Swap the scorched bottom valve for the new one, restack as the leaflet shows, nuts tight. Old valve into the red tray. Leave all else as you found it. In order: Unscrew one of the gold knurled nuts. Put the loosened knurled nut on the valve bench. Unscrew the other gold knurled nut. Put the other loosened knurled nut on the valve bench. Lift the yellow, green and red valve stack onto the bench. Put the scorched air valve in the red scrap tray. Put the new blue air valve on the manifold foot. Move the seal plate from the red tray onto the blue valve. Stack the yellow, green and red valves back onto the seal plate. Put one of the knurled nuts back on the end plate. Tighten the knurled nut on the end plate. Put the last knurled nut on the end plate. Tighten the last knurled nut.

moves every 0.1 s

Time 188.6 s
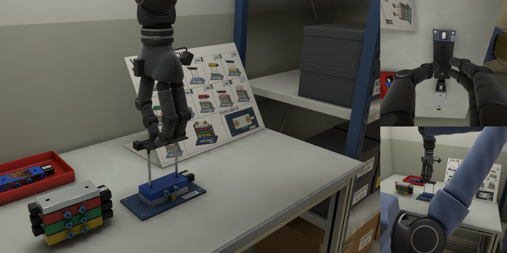C521 R485566417500600500563500422022t500478676i515522678m485522677e592462439

R499504499
R500504499
R501503499
hold
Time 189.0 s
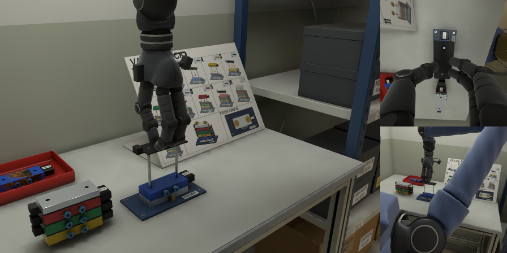C521 R484569417500600501563500422022t500478676i515522678m485523677e591463440

hold
R500498498
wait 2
R500508498
R500518498
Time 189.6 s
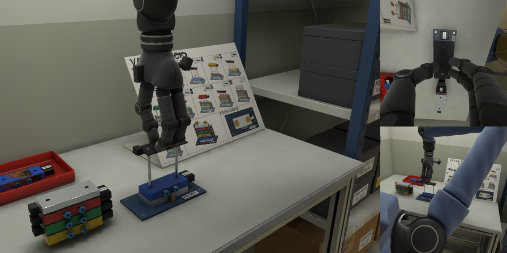C521 R484570417500600501563501422022t500478676i515522678m485523677e591464441

R500525499
R500526499
R500526499e493512510
R500526499e493511509
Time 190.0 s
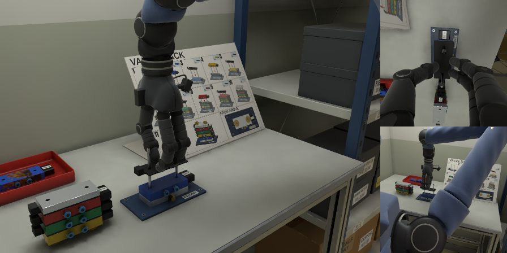C521 R484582417500600501563500422022t500478676i515522678m485523677e588469445

R500521499
R500517499
R500511499
R500507498
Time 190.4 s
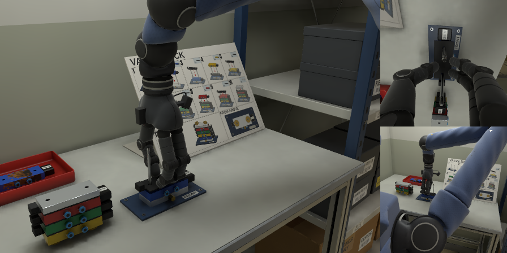C521 R484590417500600501563500422022t500478676i515522678m485523677e586472448

R500503498
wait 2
Rt500508497i500494498m500494498
Rt500502499i500498499m500498500
R500499499t500496500i500503500m500503500
Rt500493501i500505501m500505501
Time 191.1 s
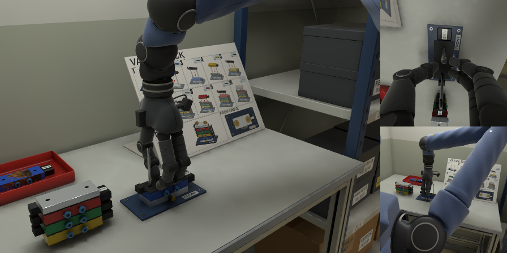C521 R484590417500600501563500422023t500477676i515522678m485523677e585473448

Rt500493501i500506501m500506501
Ri500506501m500503501
Rt500499500i500503500m500501500
Ri500500499
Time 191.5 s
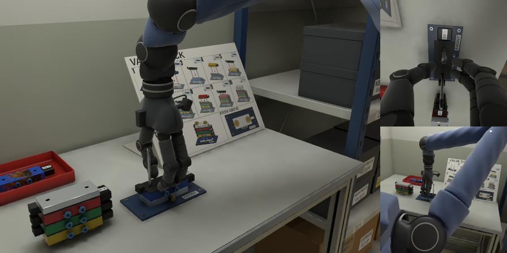C521 R484591417500600501563500422034t500471677i515528678m485527678e585473448

Ri500499500
Ri500499500
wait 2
R500488499t500492500i500508500m500509500
R500475498t500484500i500516500m500516500
R498462496e509485488
